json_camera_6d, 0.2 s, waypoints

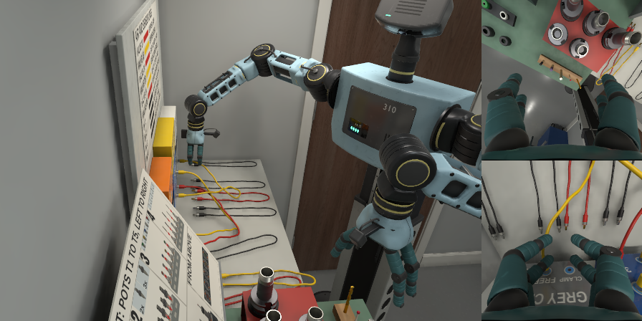R -177 -6 1403, -7 87 50, 4 50 -87, 26, tips 19 -21 131, 19 21 131, -19 21 131, -19 -21 131. L 233 193 639, -5 87 50, -60 -42 68, 112, tips 19 66 131, 19 -66 131, -19 -66 131, -19 66 131. Base. Camera 1646, 5 -87 -49
{"right": {"position": [-0.177, -0.006, 1.403], "rotation": [0.997, 0.038, 0.068, 0.040, 0.500, -0.865], "gripper": 0.026, "thumb": [0.019, -0.021, 0.131], "index": [0.019, 0.021, 0.131], "middle": [-0.019, 0.021, 0.131], "ring": [-0.019, -0.021, 0.131]}, "left": {"position": [0.233, 0.193, 0.639], "rotation": [-0.800, 0.262, -0.540, -0.598, -0.424, 0.680], "gripper": 0.112, "thumb": [0.019, 0.066, 0.131], "index": [0.019, -0.066, 0.131], "middle": [-0.019, -0.066, 0.131], "ring": [-0.019, 0.066, 0.131]}, "base": [0.000, 0.000, 0.000]}

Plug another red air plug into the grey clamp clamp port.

{"right": {"position": [-0.168, 0.033, 1.403], "rotation": [1.000, 0.015, 0.026, 0.015, 0.495, -0.869], "gripper": 0.026, "thumb": [0.019, -0.022, 0.131], "index": [0.019, 0.021, 0.131], "middle": [-0.019, 0.020, 0.131], "ring": [-0.019, -0.021, 0.131]}, "left": {"position": [0.232, 0.193, 0.639], "rotation": [-0.800, 0.262, -0.540, -0.598, -0.424, 0.681], "gripper": 0.112, "thumb": [0.019, 0.066, 0.131], "index": [0.019, -0.066, 0.131], "middle": [-0.019, -0.066, 0.131], "ring": [-0.019, 0.066, 0.131]}, "base": [0.000, 0.000, 0.000]}
